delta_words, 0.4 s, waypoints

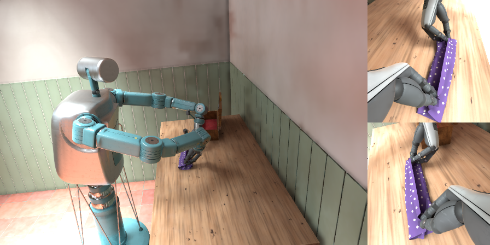R -54 760 1267, -69 72 3, 53 48 70, 0, tips 14 39 125, 19 50 125, 3 47 126. L -41 759 1462, -69 72 3, -46 -48 75, 0, tips 13 -41 126, 23 -49 125, 3 -50 126. Base. Camera 796, -4 39 92, 100 9 0

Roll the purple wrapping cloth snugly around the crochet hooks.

R right 4 down 3 tipleft 1t503518493i500487495m501495497 L right 5 down 3 tipleft 1t504480493i496513494m501507496 B500500500
